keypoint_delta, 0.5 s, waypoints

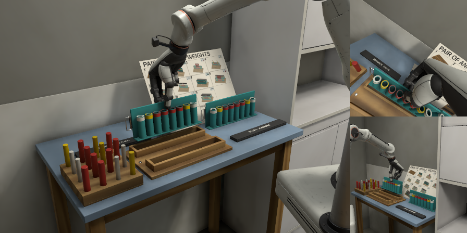R -43 401 1102, 6 97 -22, -58 22 79, 2, tips 19 52 176, 33 75 178, 9 75 177, -14 61 79, -31 60 72. Base. Camera 1357, -1 38 93, 100 1 0

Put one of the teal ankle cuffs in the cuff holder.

R497520509499494487504494479t501513496i499494498m500494497r500500500l501500500 B500500500
